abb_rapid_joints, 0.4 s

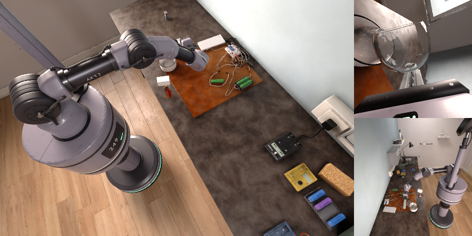R joints -49 86 53 59 82 -66, 254 625 845, -61 72 -34, -18 30 94, 7. Torso joints 161. Camera 573 -127 1586, -23 37 -90, 95 30 -12
MoveAbsJ [-48.9,86.1,52.8,59.1,82.2,-66.1], vmax, fine, tool0;
g_MoveTo 7.2;
Set_torso [160.5];

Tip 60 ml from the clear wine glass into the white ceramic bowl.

MoveAbsJ [-49.1,84.6,54.9,59.8,81.9,-72.3], vmax, fine, tool0;
g_MoveTo 0.0;
